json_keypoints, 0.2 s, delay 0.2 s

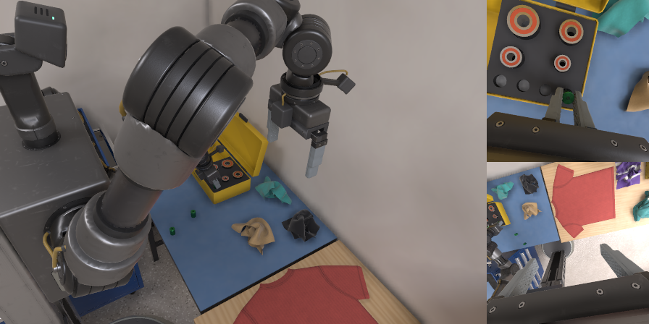R 446 -281 656, 0 0 -100, 0 -100 0, 110. L 549 241 87, 34 0 -94, -1 -100 0, 19. Base. Camera 88 -672 1072, 41 64 -65, 85 -52 3
{"right": {"points": [446.5, -281.0, 775.6, 446.4, -216.0, 655.7, 446.4, -346.0, 655.6]}, "left": {"points": [508.7, 241.6, 200.2, 549.0, 221.8, 87.2, 549.3, 260.6, 87.2]}, "base": [0.0, 0.0, 0.000]}

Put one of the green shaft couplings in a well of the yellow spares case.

{"right": {"points": [446.3, -280.9, 775.7, 446.3, -215.9, 655.7, 446.4, -345.9, 655.6]}, "left": {"points": [508.6, 241.7, 194.7, 549.1, 223.3, 81.8, 549.3, 259.1, 81.7]}, "base": [0.1, 0.0, -0.001]}
